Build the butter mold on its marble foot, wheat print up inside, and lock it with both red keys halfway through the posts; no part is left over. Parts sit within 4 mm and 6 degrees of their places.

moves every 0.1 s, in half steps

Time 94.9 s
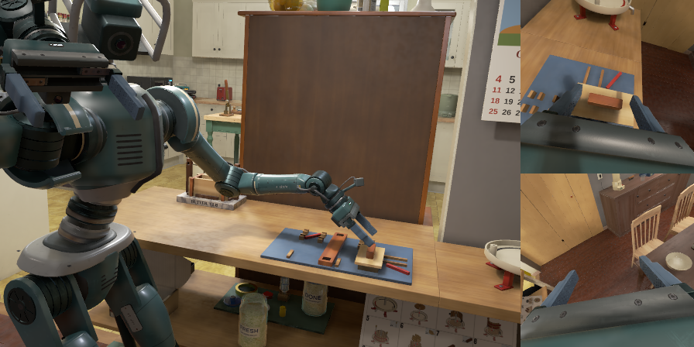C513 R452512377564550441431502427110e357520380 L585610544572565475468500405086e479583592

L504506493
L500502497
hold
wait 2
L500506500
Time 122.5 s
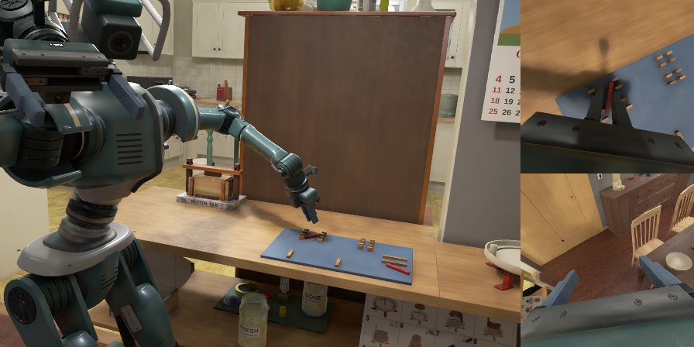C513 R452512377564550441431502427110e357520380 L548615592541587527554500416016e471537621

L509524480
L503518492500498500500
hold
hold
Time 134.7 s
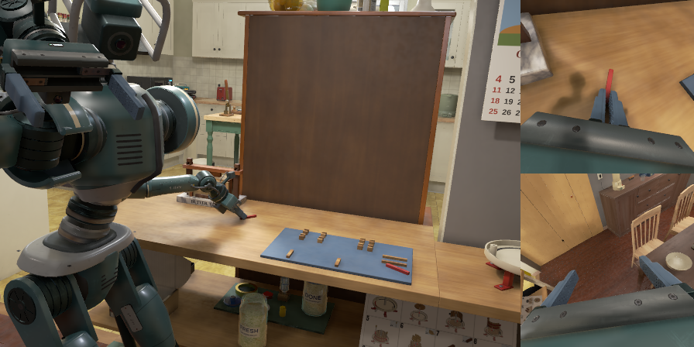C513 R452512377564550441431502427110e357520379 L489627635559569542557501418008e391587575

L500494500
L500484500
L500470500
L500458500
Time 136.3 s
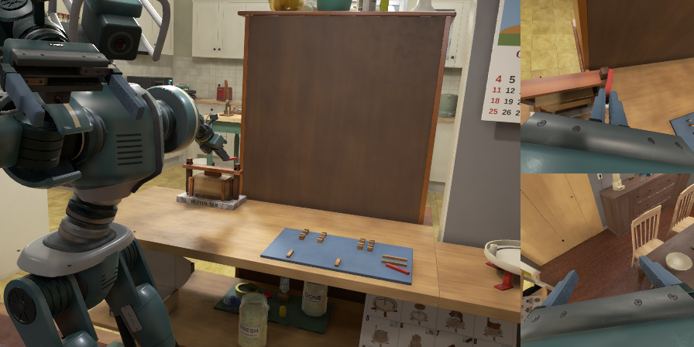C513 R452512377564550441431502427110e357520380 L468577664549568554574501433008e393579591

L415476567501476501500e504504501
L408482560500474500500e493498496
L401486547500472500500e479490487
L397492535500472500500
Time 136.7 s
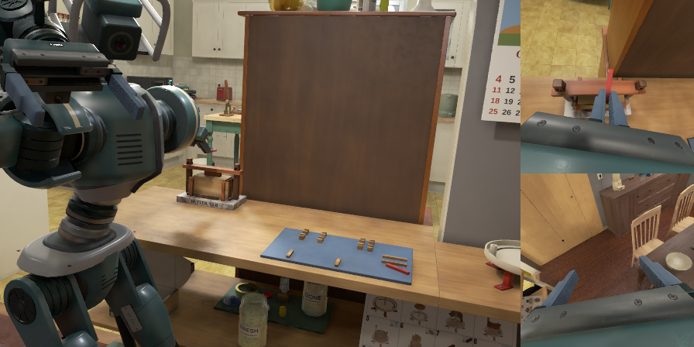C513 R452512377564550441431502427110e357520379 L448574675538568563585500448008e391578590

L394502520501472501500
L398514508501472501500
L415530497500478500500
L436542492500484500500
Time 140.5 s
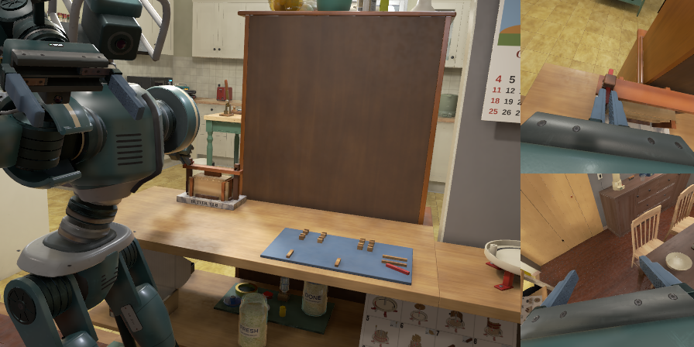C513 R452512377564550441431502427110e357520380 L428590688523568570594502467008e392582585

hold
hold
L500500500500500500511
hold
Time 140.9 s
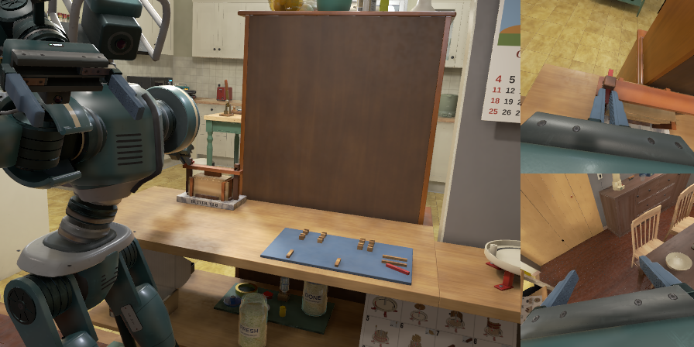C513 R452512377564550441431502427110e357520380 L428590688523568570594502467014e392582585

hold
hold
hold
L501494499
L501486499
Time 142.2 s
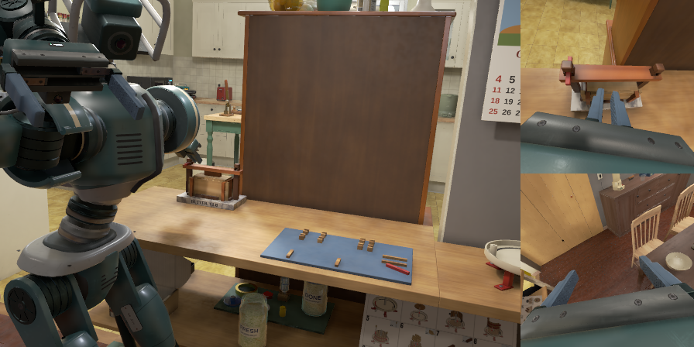C513 R452512377564550441431502427110e357520380 L444584669541567561582502443014e389583579

L578516423497538500500
L581516423499536501500
L584518423500534500500
L584518423499534499500e516520490
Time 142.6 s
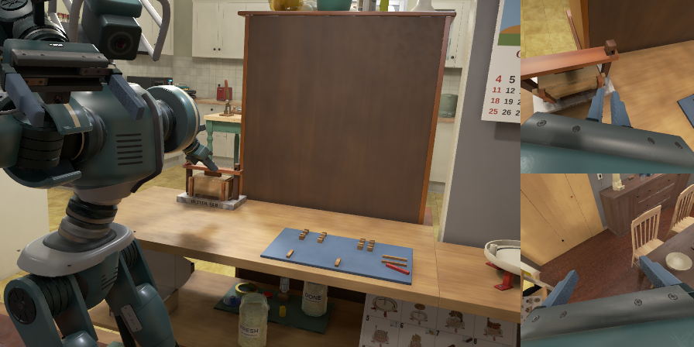C513 R452512377564550441431502427110e357520380 L462588653556568548564502423014e389586575

L584516426499532499500e518520496
L585516427500532500500e521516502
L585516427500530500500
L585516427499528499500
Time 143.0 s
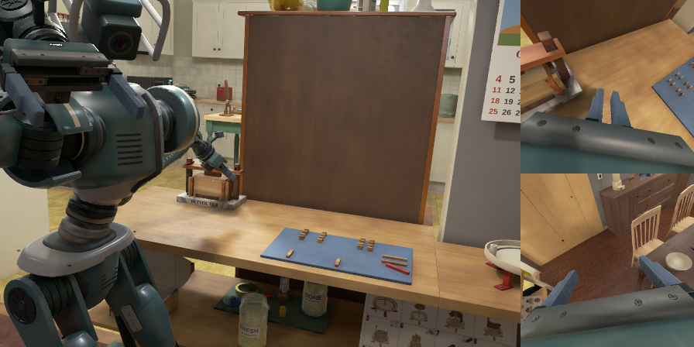C513 R452512377564550441431502427110e357520380 L480592637565568534545501411014e394590575

L584518428499528499500
L583518430500528500500
L584516428500528500500
L584516428500526500500
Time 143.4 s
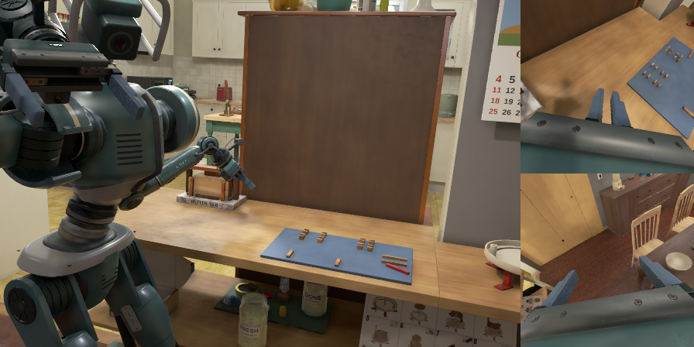C513 R452512377564550441431502427110e357520380 L499596621570568519526501403014e401593578

L584516428499526501500
L583516430499526501500
L583516430499526499500
L583516430499526499500e564518516
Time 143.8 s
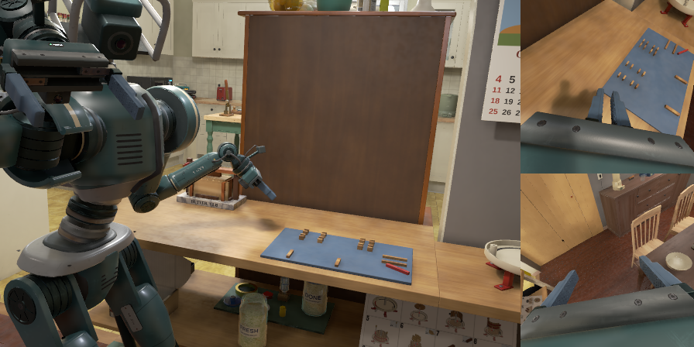C513 R452512377564550441431502427110e357520380 L517600606573569505507500400014e412596583

L583516430500526500500
L584516428500526500500
L583516430500526500500
L583516430500526500500
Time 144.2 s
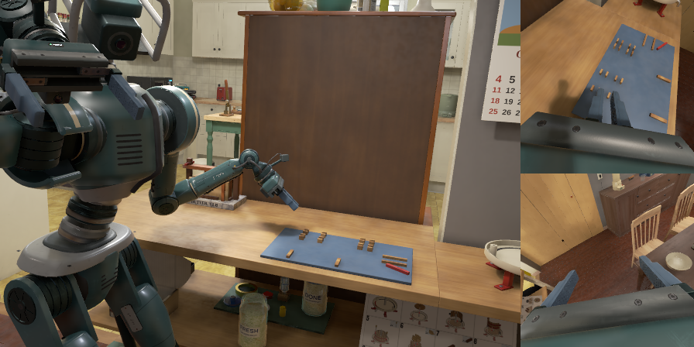C513 R452512377564550441431502427110e357520379 L536604591572569491487500401014e427599587

L583516430500524500500
L583516430499524499500e579502501
L583516430499526499500e581500496
L583516430499526499500e582494495
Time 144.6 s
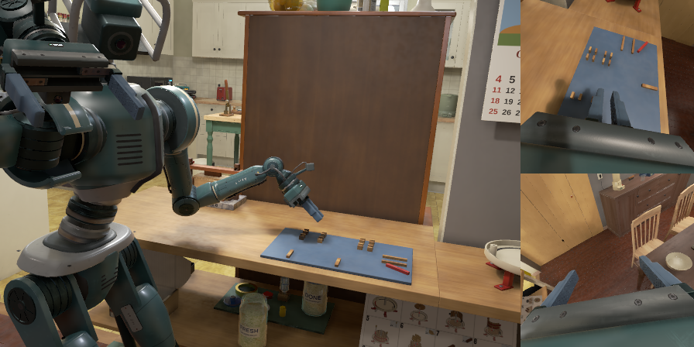C513 R452512377564550441431502427110e357520379 L554608575569569477469500405014e445599588

L583516430500526500500e585490492
L581516428500526500500e586488485
L581516428499526499500e586486479
L580516430499528499500e585482472
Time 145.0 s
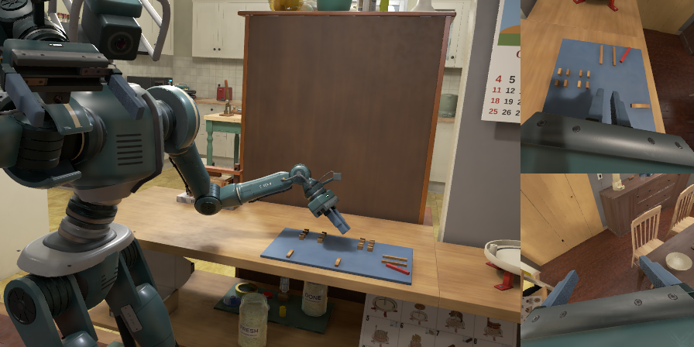C513 R452512377564550441431502427110e357520380 L571612560563569465451500413014e463596586

L578516428500528500500e587478465
L578516428500526500500e588472458
L573516431497526500500e582468455
L565516438497524500500e575466454
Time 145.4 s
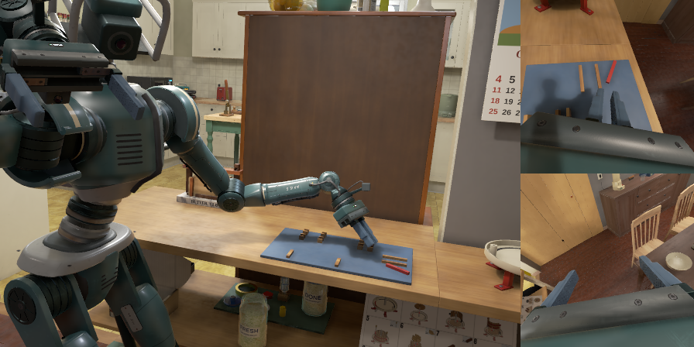C513 R452512377564550441431502427110e357520380 L587616545555569452435500424014e482590578

L553512448499520499500e564468457
L543510458499516499500
L530508468500512500500
L520506480500508500500
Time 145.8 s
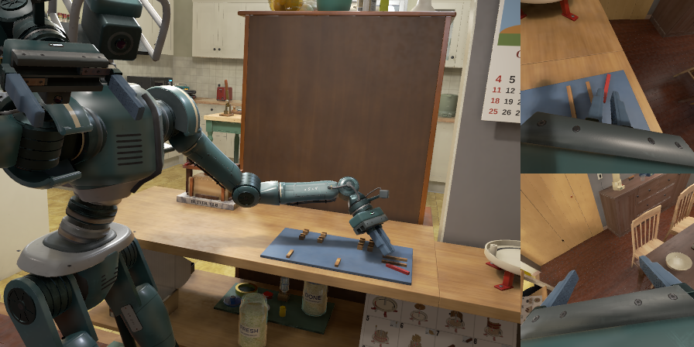C513 R452512377564550441431502427110e357520379 L596618537549569447427500432014e493583570

L511502489
hold
L500500497500500500500
hold
L500500500
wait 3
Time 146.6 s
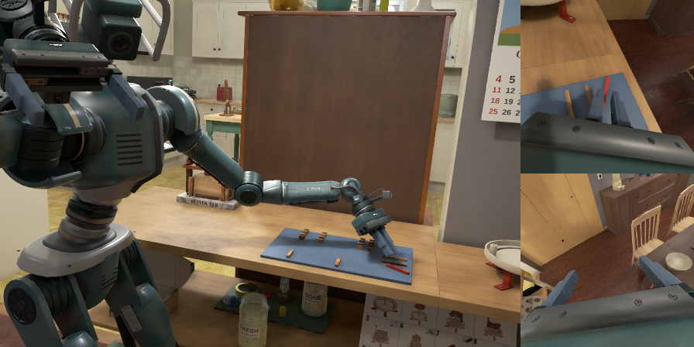C513 R452512377564550441431502427110e357520379 L596618536549569446426500433014e495582568

L499506501
L499512501
L500522500500502500500
L500528500
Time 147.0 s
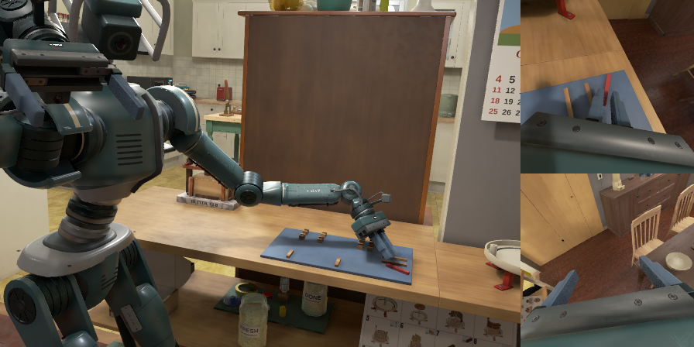C513 R452512377564550441431502427110e357520379 L596622536548569446426500433014e495582568

L500528500
L500522500
L500516500
L500510500
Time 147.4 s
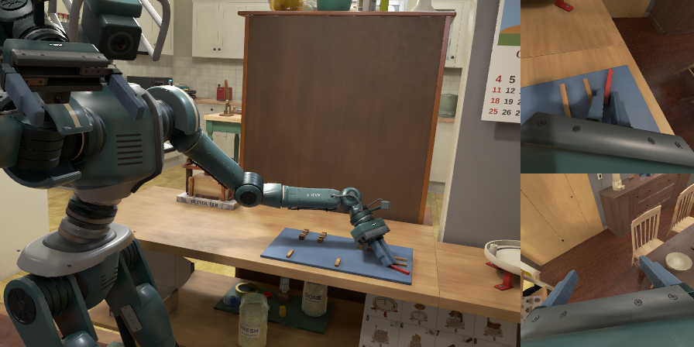C513 R452512377564550441431502427110e357520379 L596626536548569446426500433014e495582567

L501504501
hold
hold
L500500500500500500486
hold
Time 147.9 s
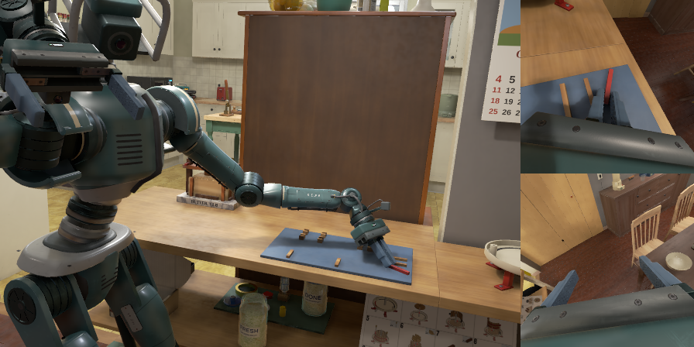C513 R452512377564550441431502427110e357520379 L596626537548569446426500433009e495582567

hold
hold
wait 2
L500492500
L499484501
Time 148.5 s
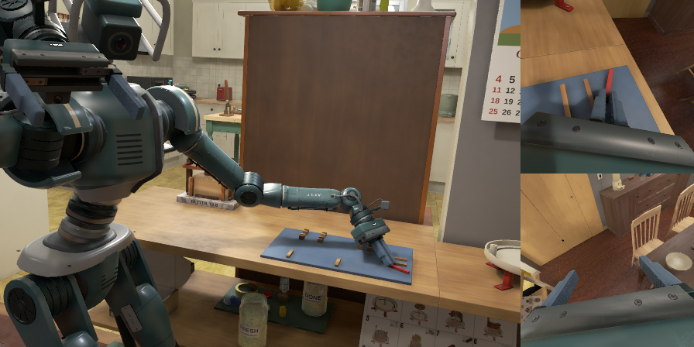C513 R452512377564550441431502427110e357520379 L596625536548569446426500433008e495582567

L493480510500494500500
L484478518500486500500
L476478527500480500500e459532524
L469478534500474500500e452534525
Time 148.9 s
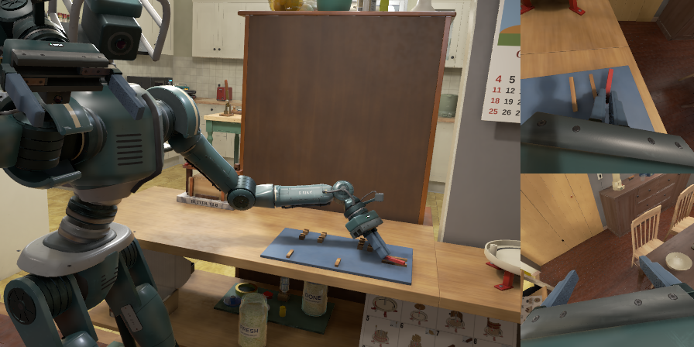C513 R452512377564550441431502427110e357520379 L593620541554569452434500425008e490586571

L463478542500468500500e442536529
L457476551500464500500e439534529
L453476555500462500500
L452476556499462499500
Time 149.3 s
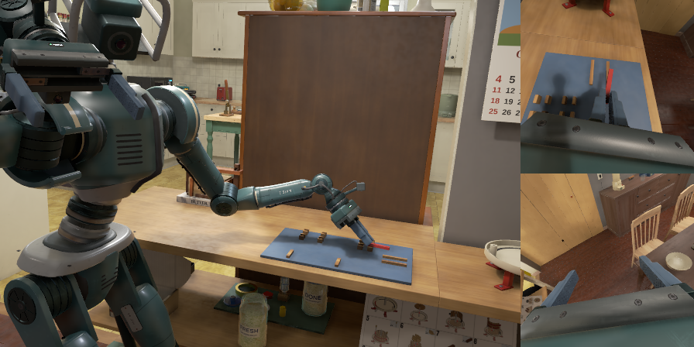C513 R452512377564550441431502427110e357520380 L583615552565569468456500410008e477594577

L449478556499462501500
L447478558499462501500
L446476559500460500500e449522500
L444478560500460500500e451522493
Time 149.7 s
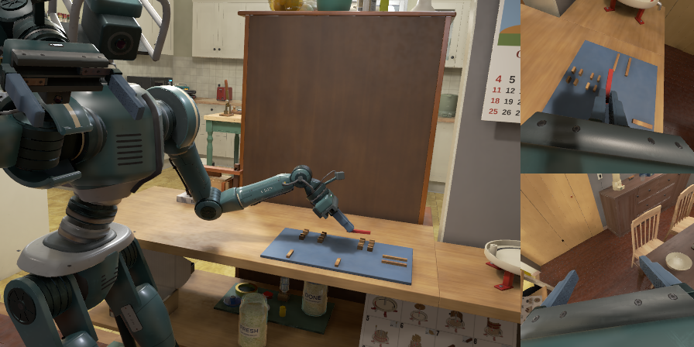C513 R452512377564550441431502427110e357520379 L571610565572568488483500401008e464598580

L443478562500462500500
L442478563500462500500
L439478566501460501500e456490546
L434476567500460503500e453456603
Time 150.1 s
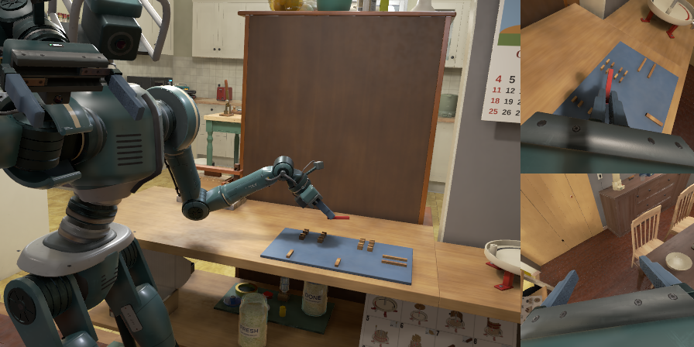C513 R452512377564550441431502427110e357520379 L558605579572569510512501401008e454600583

L434476567499462501500e454430624
L433476569499462501500e455424611
L429474570500462500500e456430586
L425472574500460500500e451442562
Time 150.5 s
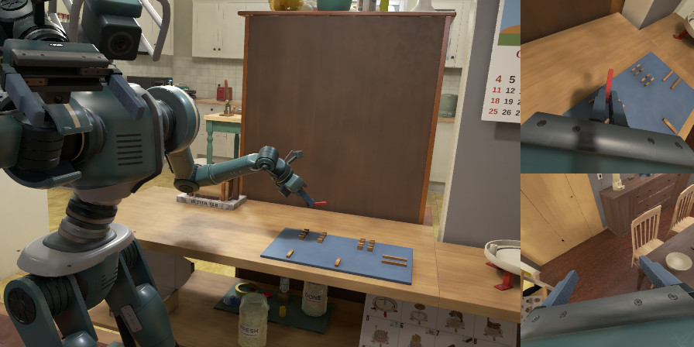C513 R452512377564550441431502427110e357520379 L543598594567568529539501408008e443585606

L422472577500460500500e447458538
L420474579499460501500e445476518
L417474581499462501500e442492501
L416474583500462500500e439502490
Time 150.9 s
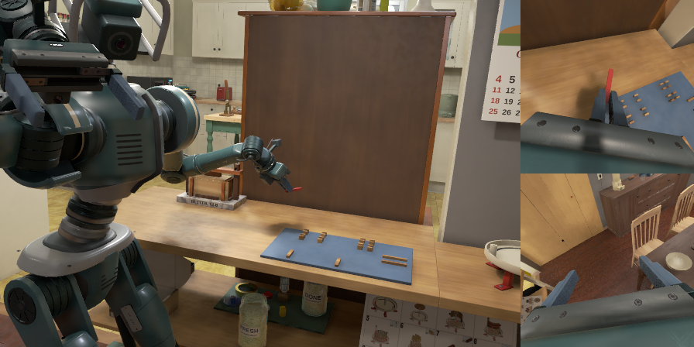C513 R452512377564550441431502427110e357520379 L526592611556569546563501422008e431579611

L415474581500464500500
L415476581501466501500
L413478580500468503500
L413480580499470501500
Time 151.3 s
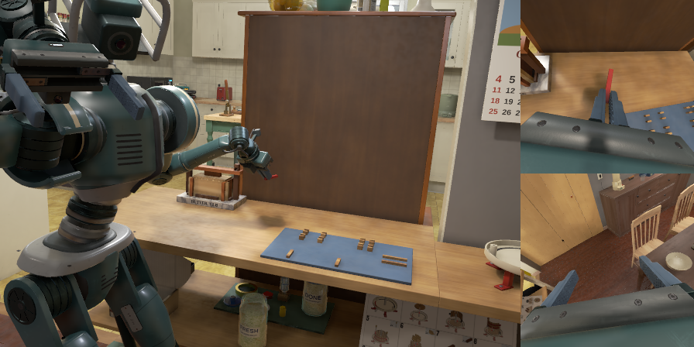C513 R452512377564550441431502427110e357520379 L510587626545568557578501437008e418580608

L415482579500472500500
L415484579500472500500e446496477
L415488579500474500500e448492478
L416492577501478501500
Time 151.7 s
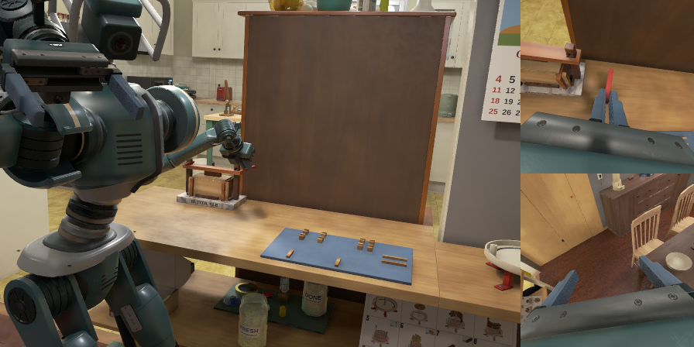C513 R452512377564550441431502427110e357520380 L489583645532569566590501456008e407580602

L423498570501482501500
L433506560500484500500
L449518545500488500500
L464526532501492501500
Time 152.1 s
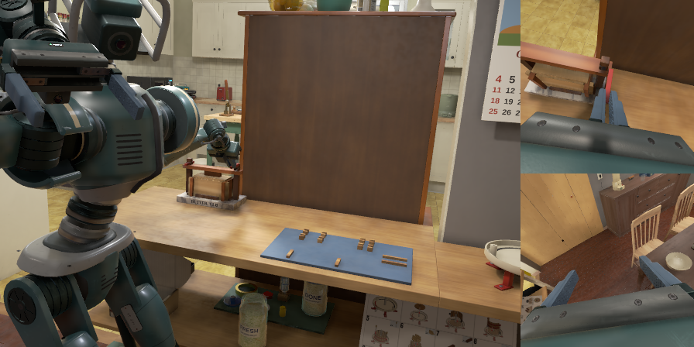C513 R452512377564550441431502427110e357520379 L476585656525568569594501465008e399579597

L480524520
L493520507500498500500
L500510500
hold
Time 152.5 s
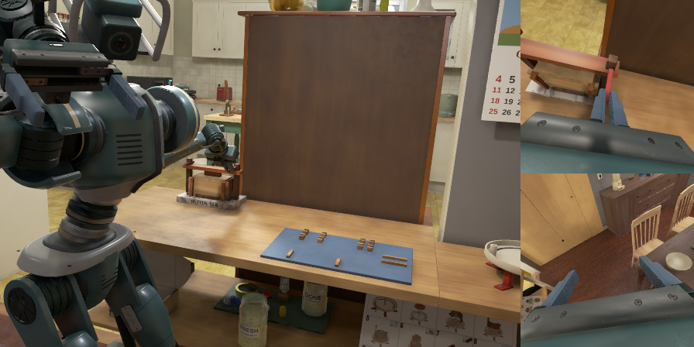C513 R452512377564550441431502427110e357520379 L474588658523568569594501467008e397580594

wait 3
L499502501
L500506503
L501510504
L503510506
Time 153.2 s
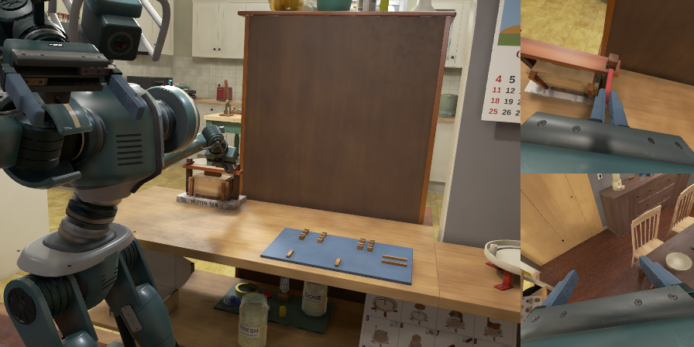C513 R452512377564550441431502427110e357520379 L474589659523568569594502467008e397581594

L503508509
L504504510
L504500510
L503500511
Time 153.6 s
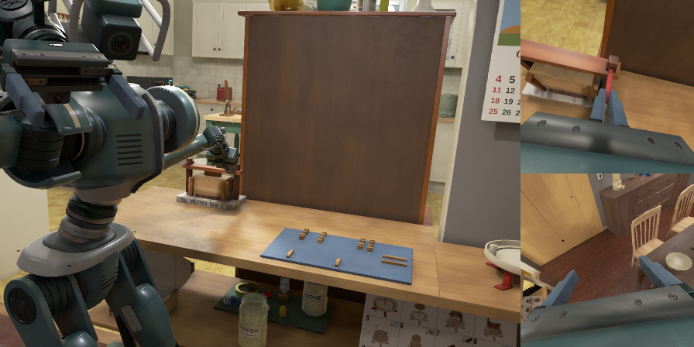C513 R452512377564550441431502427110e357520379 L475590661523568569594501467008e398581595

L504500513
L506500511
L504498510
L504498510
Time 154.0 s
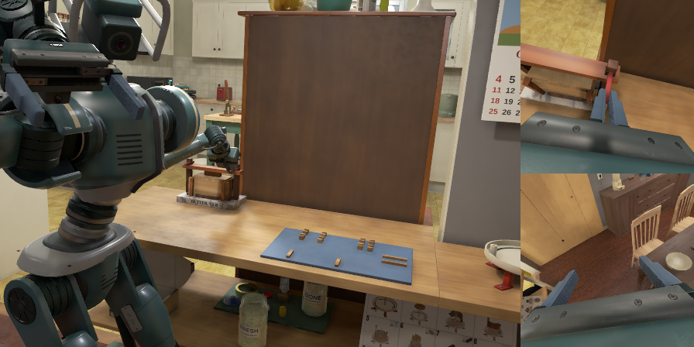C513 R452512377564550441431502427110e357520379 L476590663523568569594501467008e399581596

L503500511
L503500511
L504500513
L506500511
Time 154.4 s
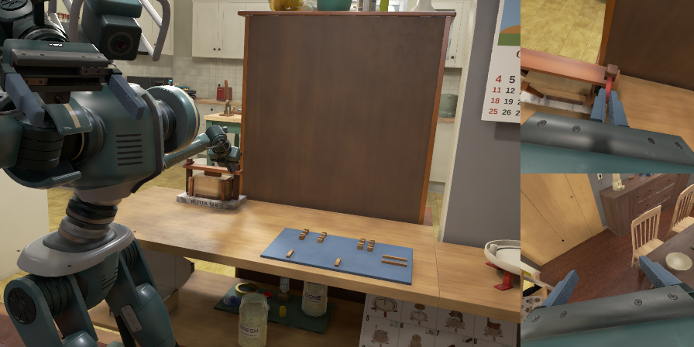C513 R452512377564550441431502427110e357520379 L476590666524568569594501467008e401580597

L504500510
L504500510
L503500511
L503500511
